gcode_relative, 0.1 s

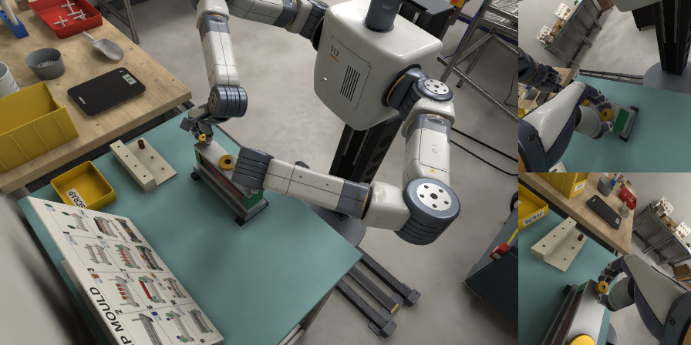R 531 -92 997, 0 0 -100, 12 -99 0, 20, tips 14 27 124, 24 62 125, 6 63 125, -10 43 56, -22 41 51. L 492 114 996, 0 0 -100, 48 88 0, 21, tips 15 -27 124, 23 -63 125, 6 -62 125, -10 -43 56, -22 -42 51. Base. Camera 784 535 1709, -36 -49 -79, -84 54 5

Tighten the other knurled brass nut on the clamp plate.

T1 G91 G1 X0.0 Y0.0 Z0.0 A0.0 B0.0 C0.0 S5.2
T1 M100 (thumb) 0.6 -2.2 1.1
T1 M100 (index) 0.1 1.1 0.4
T1 M100 (little) -0.5 0.4 -1.4
T2 G91 G1 X0.0 Y0.0 Z0.0 A0.0 B0.0 C0.0 S5.9
